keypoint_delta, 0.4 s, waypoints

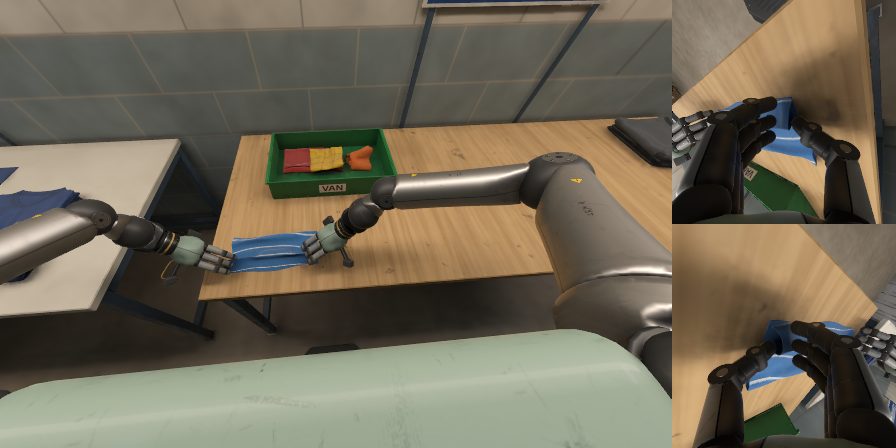R -67 626 323, -58 81 -5, -67 -52 -53, 17, tips 0 -18 145, 23 16 147, 0 16 146, -23 16 147. L -333 626 291, 59 81 4, -74 52 41, 17, tips 0 18 145, 23 -17 147, 0 -17 147, -23 -16 147. Base. Head -5 55. Camera 658, 0 82 57, 100 0 0

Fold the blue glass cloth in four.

R512484504540518498517517508t500497500i500503500m500503500r500503500 L488483502460519490481518504t500503500i500497500m500497500r500497500 B500500500
